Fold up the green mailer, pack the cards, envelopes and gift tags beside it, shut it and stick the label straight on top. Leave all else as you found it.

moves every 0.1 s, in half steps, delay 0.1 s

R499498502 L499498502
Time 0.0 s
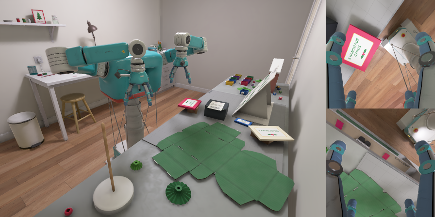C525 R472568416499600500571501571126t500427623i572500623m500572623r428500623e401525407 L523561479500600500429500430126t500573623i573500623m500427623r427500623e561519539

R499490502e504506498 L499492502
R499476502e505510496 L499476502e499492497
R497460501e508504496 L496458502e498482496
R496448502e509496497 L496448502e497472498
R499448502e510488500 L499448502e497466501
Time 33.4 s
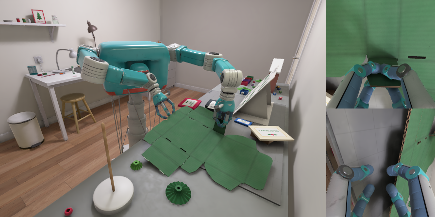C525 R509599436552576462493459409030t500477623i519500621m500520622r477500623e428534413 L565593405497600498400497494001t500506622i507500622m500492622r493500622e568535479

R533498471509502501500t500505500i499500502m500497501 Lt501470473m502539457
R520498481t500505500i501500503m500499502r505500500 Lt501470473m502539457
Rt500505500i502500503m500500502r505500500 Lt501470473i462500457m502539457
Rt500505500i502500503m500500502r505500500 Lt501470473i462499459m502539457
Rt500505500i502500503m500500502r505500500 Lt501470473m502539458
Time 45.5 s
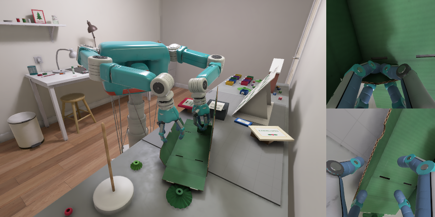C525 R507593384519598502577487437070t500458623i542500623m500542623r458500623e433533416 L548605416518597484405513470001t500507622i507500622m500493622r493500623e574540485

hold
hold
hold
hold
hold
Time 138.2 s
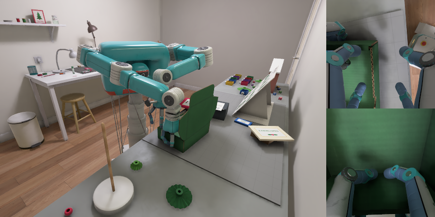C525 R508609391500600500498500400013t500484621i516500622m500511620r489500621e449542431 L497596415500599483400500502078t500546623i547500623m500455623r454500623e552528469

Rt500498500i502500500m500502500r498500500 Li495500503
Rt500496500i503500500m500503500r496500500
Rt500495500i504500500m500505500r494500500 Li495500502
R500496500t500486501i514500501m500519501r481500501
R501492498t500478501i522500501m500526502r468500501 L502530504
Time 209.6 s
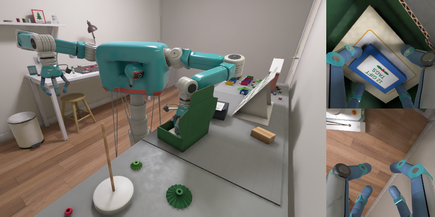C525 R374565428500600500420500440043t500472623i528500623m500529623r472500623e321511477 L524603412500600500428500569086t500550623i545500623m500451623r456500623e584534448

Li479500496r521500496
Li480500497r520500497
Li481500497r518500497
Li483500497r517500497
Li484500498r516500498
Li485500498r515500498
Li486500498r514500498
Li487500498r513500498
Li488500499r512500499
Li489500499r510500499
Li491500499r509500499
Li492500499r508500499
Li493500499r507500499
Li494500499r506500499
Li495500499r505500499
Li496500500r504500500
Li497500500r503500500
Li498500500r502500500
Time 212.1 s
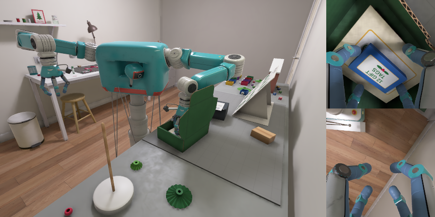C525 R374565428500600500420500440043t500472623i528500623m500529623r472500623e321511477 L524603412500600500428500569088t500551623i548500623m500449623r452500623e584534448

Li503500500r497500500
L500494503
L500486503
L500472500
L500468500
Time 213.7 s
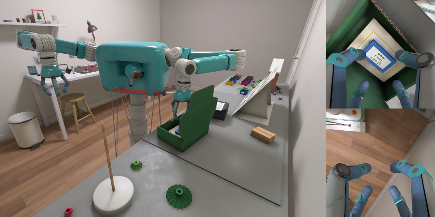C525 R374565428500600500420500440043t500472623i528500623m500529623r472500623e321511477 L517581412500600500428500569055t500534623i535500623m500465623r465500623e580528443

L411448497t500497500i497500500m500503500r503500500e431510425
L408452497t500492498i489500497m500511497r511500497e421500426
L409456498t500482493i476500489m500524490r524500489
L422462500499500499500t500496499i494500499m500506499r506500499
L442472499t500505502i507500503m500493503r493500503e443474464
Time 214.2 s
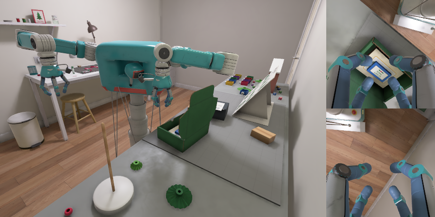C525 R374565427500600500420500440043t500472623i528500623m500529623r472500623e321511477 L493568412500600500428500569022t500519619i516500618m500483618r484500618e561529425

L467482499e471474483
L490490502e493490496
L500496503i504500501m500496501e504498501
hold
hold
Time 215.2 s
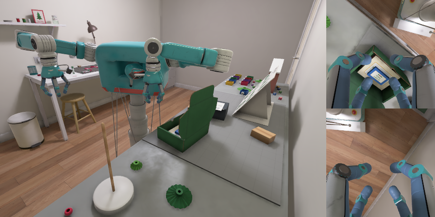C525 R377566426500600500422500437043t500472623i528500623m500529623r472500623e323511472 L491565414501600500425501566043t500528623i528500623m500472623r472500623e562525431

R503498500 B488502560
B486504569
L501498502 B485505575
R500496500 B485507578
B486509578
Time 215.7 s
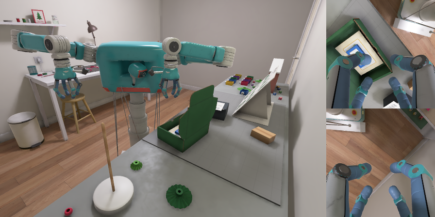C525 R397565420500600500437500423043t500472623i528500623m500529623r472500623e335512453 L511565432501600500413501550043t500528623i528500623m500472623r472500623e577525463

R502498499 B488511575
B491513568
R500498500 B494515553
B497516533
L497498499 B500518520
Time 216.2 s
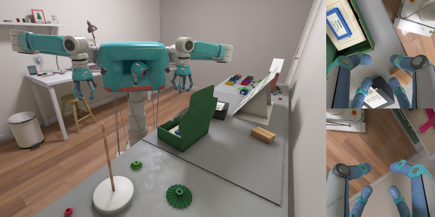C525 R415565416500600500452500412043t500472623i528500623m500529623r472500623e347511437 L525565449501600500405501533043t500528623i528500623m500472623r472500623e584525490

R498498501 B504519518
B508520525
B511521529
B514522534
B517524542
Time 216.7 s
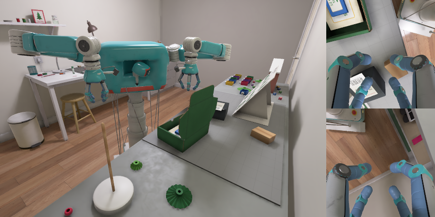C525 R433565407500600500466500406043t500472623i528500623m500529623r472500623e364512416 L536565456501600500402501518043t500528623i528500623m500472623r472500623e589525506

L502498500 B518525548
B519527552
B519529551
B517532546
B515534539
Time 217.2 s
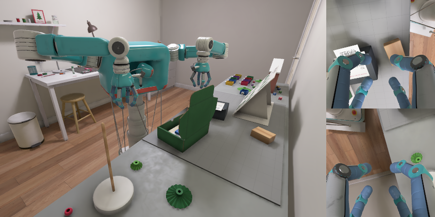C525 R467565395500600500491500400043t500472623i528500623m500529623r472500623e398512386 L554565469501600500400501492043t500528623i528500623m500472623r472500623e592525531

B513536528
B509538515
B504539502
R495496503
hold
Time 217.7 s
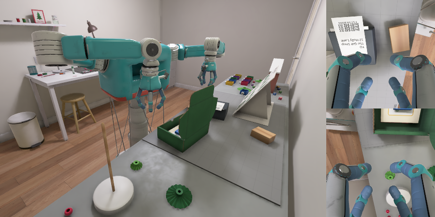C525 R486566391500600500504500400043t500472623i528500623m500529623r472500623e414511376 L563566476500600500402501479043t500528623i528500623m500472623r471500623e593525539

hold
hold
hold
hold
B500500500
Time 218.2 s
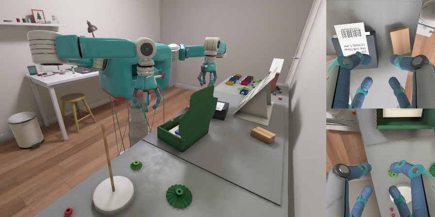C525 R482565391500600500501500400043t500472623i528500623m500529623r472500623e411511377 L562565473501600500402501482043t500528623i528500623m500472623r472500623e593525536

E491500
E468500
R503496504 L499496508 E435500
E402500
R498498502 L498498502 E377500
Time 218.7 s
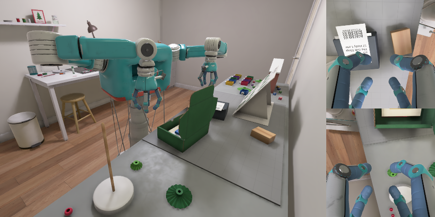C525 R483565391500600500501500400043t500472623i528500623m500529623r472500623e411511377 L562565473501600500402501482043t500528623i528500623m500472623r471500623e594525536

L500500496 E363500
E363500
R496496501 E378500
L498496501 E405500
E441500
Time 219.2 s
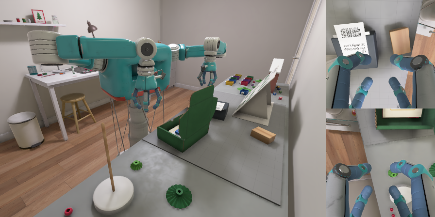C525 R482565391500600500501500400043t500472623i528500623m500529623r472500623e411512377 L562565474501600500402501482043t500528623i528500623m500472623r471500623e593525537

hold
hold
hold
hold
hold
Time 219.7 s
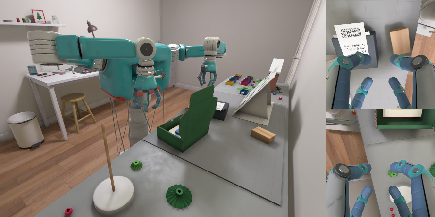C525 R482565391500600500501500400043t500472623i528500623m500529623r472500623e411512377 L562565473501600500402501482043t500528623i528500623m500472623r471500623e593525537

hold
R521482491505500494500 L498494477497504503500
R544468480511500491500 L497490452493506508500
R569464467513500488500 L496486428491508508500
R588466460513500488500 L497484415491508508500
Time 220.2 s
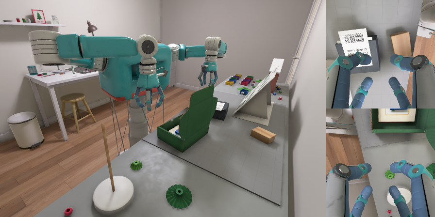C525 R489562388504600505501505400043t500472623i528500623m500529623r472500623e416512377 L561564466497600497401497485043t500528623i528500623m500472623r471500623e593526530

R596476456513500488500 L496482410491506508500
R597490455510500488500 L496482410491506508500
R582498460510500488500 L496482410491508508500
R563498470510500488500 L495482408489508506500
R533498483508502491500 L494482410489506506500
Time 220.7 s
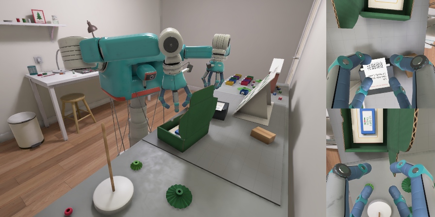C525 R513558377515597517503517401043t500472623i528500623m500529623r472500623e435516380 L561560441489599490401488493043t500528623i528500623m500472623r471500623e587526511

L494482413489506506500
R499496502498500499500 L496484425489508506500
L498486445490508505500
L499492470495504503500
R499496502
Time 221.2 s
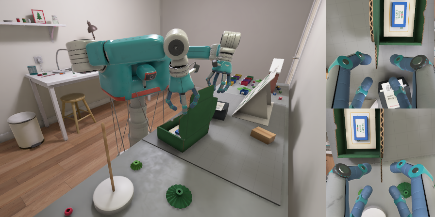C525 R516558375518597519503519402043t500472623i528500623m500529623r472500623e436517380 L559557421482597483402482500043t500528623i528500623m500472623r471500623e579525499

hold
hold
hold
R496518505502500501500 L499514502
R496538507503500503500t500503500i495500500m500497500r504500500 L498532499500500503500t500496500i496500500m500504500r504500500
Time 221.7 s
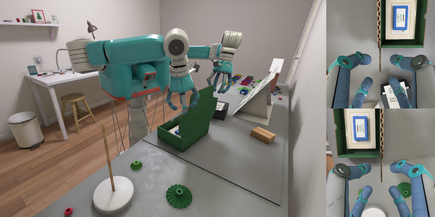C525 R516558375518597519503519402043t500472623i528500623m500529623r472500623e436517380 L559557421482597482402482500043t500528623i528500623m500472623r471500623e580526499

R496542507t500504500m500496500r505500500 L498538499i495500500r505500500
R497536503t500504500i494500499 L499536502502500501500t500496500m500504500
R496534502t500504500i494500499m500496500r505500500 L497534503t500496500i495500500m500504500r505500500
R497532503t500504500i495500500m500496500r505500500 L497530503t500496500i495500500m500504500r505500500
R499518502t500504500i496500500m500496500r505500500 L499518502t500496500i495500500m500504500r505500500
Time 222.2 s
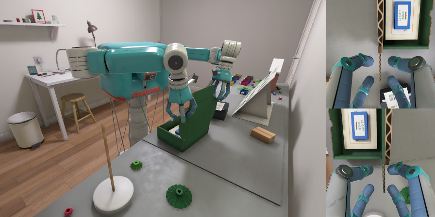C525 R515570376516597520502520402034t500477623i522500623m500524623r477500623e435523379 L559567421480597483402480500033t500523623i523500623m500476623r477500623e580532500

Rt500504500i496500500m500496500r505500500 L499504502t500496500i495500500m500505500r505500500
Rt500504500i495500500m500496500r505500500 Lt500496500i495500500m500505500r505500500
Rt500504500i495500500m500496500r505500500 Lt500496500i495500500m500505500r505500500
R499498502t500504500i495500500m500496500r505500500 Lt500496500i495500500m500505500r505500500
Rt500504500i495500500m500496500r505500500 Lt500496500i495500500m500505500r505500500
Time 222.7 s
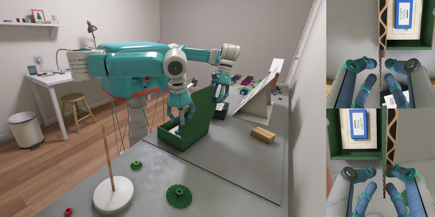C525 R515571376517597520502520402023t500483623i517500623m500519623r484500623e435523379 L559569421480597483402480500021t500517623i516500623m500483623r484500623e580532500

Rt500504500i494500500m500496500r505500500 Lt500496500i495500500m500505500r506500500
Rt500504500i494500500m500496500r505500500 Lt500496500i495500500m500505500r506500500
Rt500504500i499500499m500496500r506500499 Lt500496500i494500500m500505500r506500500
Rt500504500m500495500r506500500 Lt500496500i494500500m500505500r507500499
Rt500504500i501500499m500495500r505500500 Lt500495500i494500500m500505500r502500499
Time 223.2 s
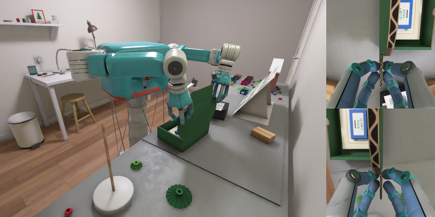C525 R515571376517597520502520402012t500489623i512500624m500514623r490500623e435523379 L559569421480597483402480500009t500512623i510500624m500489623r490500624e580532500

Rt500504500m500495500r501500500 Lt500499499i497500498m500502499r504500498
Rt500504500m500500499r500500499 Lt500488492i479500486m500519487r522500486
Rt500505500m500500499 Lt500477482i465500468m500534470r536500469
Rt500506496i490500495m500489494r512500493 Lt500470474i459500454m500539457r542500454
Rt500518487i473500482m500471480r529500479 Lt500472476i460500455m500538459r540500455
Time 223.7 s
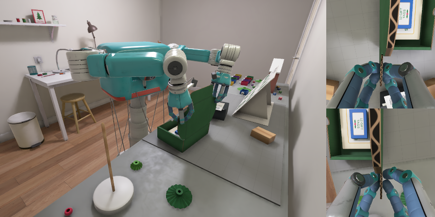C525 R515571376516597520502520402007t500493624i513500623m500513623r491500623e435523379 L559569421480597483402480500002t500508621i507500623m500493622r493500623e580532500

Rt500527475i462500465m500460463r540500461 Lr540500456
Rt500529473i462500462m500460459r540500456 Lt500474477
Rm500461460
Ri464500463
R499496502
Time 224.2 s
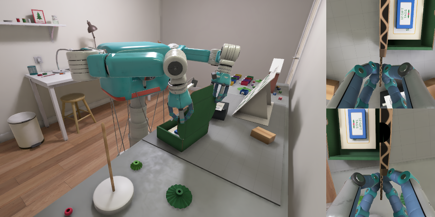C525 R515571376516597520502520402001t500495622i509500621m500509622r494500622e435523379 L559569421481597483402480500001t500507621i507500623m500493622r493500623e580532500

Rt500527475
hold
R497496503500504500500 L497496503500496500500
R495496506503526500500 L495496506499474504500
R492496509508550499500e472492492 L492496509499452507500
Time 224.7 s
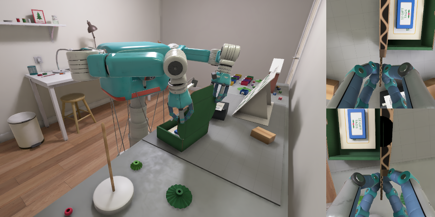C525 R515571376517597519499520402001t500495622i509500621m500509622r494500622e434523379 L559569421481597483402480497001t500507621i507500623m500493622r493500623e581532501

R491496511511560499500e471492491 L489496509499440510500
R491496511511562499500e471492494 L489496509498438511500
R490498512513560498500i465500465r540500455 L486498509496438510500
R490496515512560495500 L485498508495440512500
R488496516512558495500 L482496508494442513500
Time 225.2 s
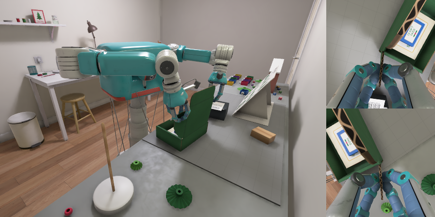C525 R514571379528595516450529418002t500494622i508500621m500509622r494500622e425521377 L556569422485595472420472448001t500507621i506500623m500492622r493500623e584534506

R490496518515558495500 L482498508493442515500
R494498519516558490500 L482498506490442515500
R496498520516556488500 L480498504487444515500
R499498523517556486500i466500467m499461461 L477500502486444517500
R502500523517556486500 L477500499484444518500
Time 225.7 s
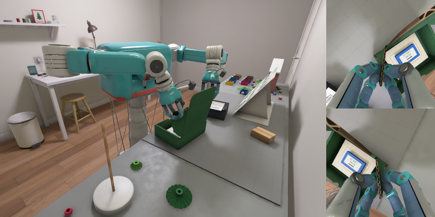C525 R512571384542591509420541457003t500493622i507500621m500509622r494500622e417520376 L551569423493590458459459419003t500509622i506500623m500492622r493500623e586536509

R506500524517556483500t499529473m499461460r540500454 L476502495484444518500
R512502523519558482500 L475502489483444517500i462500457
R514502523518558479500 L478502486480442517500
R514502523520556477500t499531472i467500468m499461460r541500452 L476502485476444519500
R516502519518546476500t499532471i467500469m499461461r542500451 L481502486476454516500t500469473r542500453
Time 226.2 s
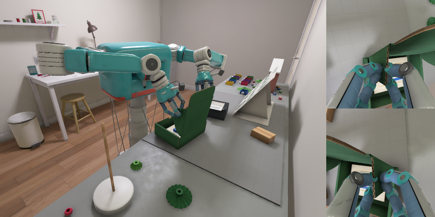C525 R514571389553584492416554505006t500490623i508500621m500510622r492500623e416519376 L547569421508584446508446416006t500511623i506500623m500492622r491500624e584540506

R517502514518536473500t499533471i468500470m498461462 L485502487477464512500
R518500513518532470500t499533471i468500471m498461462e493524496 L488500487475468510500i462500459m500538460
R516498512519528469500t499527480i474500480m498467474r537500465 L489498488474474512500t500474481i468500472m499532472r537500467
R508494507513502479500t500510495i489500495m499486493r515500491 L494494495484500510500t500491495i487500492m500513492r515500491
R500492500507476492500t500499500i499500500m500499500r499500500 L502494501498526506500t500501500i499500500m500499500r499500500
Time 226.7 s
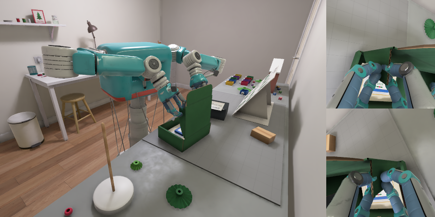C525 R517572391558578477428563529008t500490623i510500620m500511623r492500624e418521376 L545570419524577441531436429006t500511623i507500622m500492622r490500625e581543502

R495492493503462500500t500497500i500500501m500501499r497500500 L506494505504538501500t500503500i501500500m500498500r498500500
R494494492502458504500t500496499i502500500m500503499r496500499 L506496508506542500500t500504500i502500500m500497500r496500499
R491496489498456506500t500496499i503500500m500504500r496500499 L509496511508544497500t500504499i503500499m500496500r496500499
R489496488493456508500t500488499i514500501m500513500r484500498 L511496512508544494500t500512499i514500499m500486500r485500498
R488496487493458508500t500483500i522500502m500522500r480500499e492494501 L511496512508542494500t500516500i522500499m500477500r481500499
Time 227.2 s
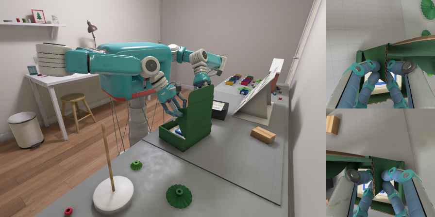C525 R515572389558582495418558500016t500485623i512500621m500514622r488500624e414519376 L547569421506582443502442418015t500517623i511500623m500488622r486500624e585540509

R488496490493458508500t500487500i516500502m500523500r483500500 L511498512508542494500t500512500i519500500m500476500r484500499
R489496491492456506500i509500501m500516500r490500500 L511498509507544492500i511500501m500479499r491500500
R490496494493458505500m500503500 L508494509507542492500t500501500m500494501r497500500
R484476497493470502500m500496501r499500500 L503474515504530493500m500503501
R476456503492482501500m500494501 L497456524499518492500m500507501
